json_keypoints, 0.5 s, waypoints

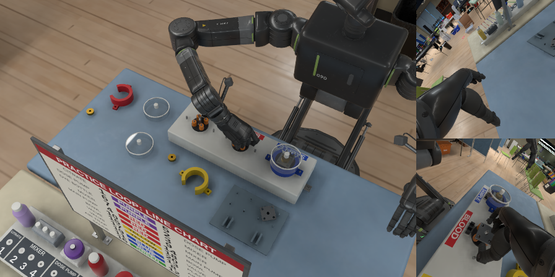R 392 -179 86, -18 0 -98, -2 100 0, 33, tips 15 14 109, 16 79 110, 6 44 71, -10 41 61, -22 40 56. L 439 327 180, 0 0 -100, -100 0 0, 96, tips 15 12 123, 21 -106 124, 4 -106 125, -13 -107 122, -28 -104 102. Base. Camera 1130 148 1200, -50 -31 -81, -53 85 0
{"right": {"points": [413.5, -178.1, 203.9, 392.8, -205.1, 85.8, 391.8, -151.9, 85.8], "thumb": [15.2, 13.6, 108.8], "index": [15.7, 79.2, 109.6], "middle": [6.0, 44.4, 71.1], "ring": [-10.0, 41.0, 61.4], "little": [-21.8, 39.9, 56.3]}, "left": {"points": [439.2, 327.4, 299.6, 381.1, 327.3, 179.6, 497.1, 327.4, 179.5], "thumb": [15.1, 12.0, 123.1], "index": [21.1, -105.7, 124.2], "middle": [4.0, -106.2, 125.3], "ring": [-12.5, -106.9, 121.5], "little": [-28.1, -104.4, 102.2]}, "base": [0.0, 0.0, 0.000]}

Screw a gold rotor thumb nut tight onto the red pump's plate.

{"right": {"points": [414.0, -178.2, 216.0, 392.8, -205.4, 98.0, 391.8, -152.3, 97.9], "thumb": [15.1, 13.5, 108.9], "index": [15.6, 79.3, 109.6], "middle": [6.0, 43.6, 73.9], "ring": [-10.0, 40.8, 65.3], "little": [-21.8, 39.8, 58.9]}}
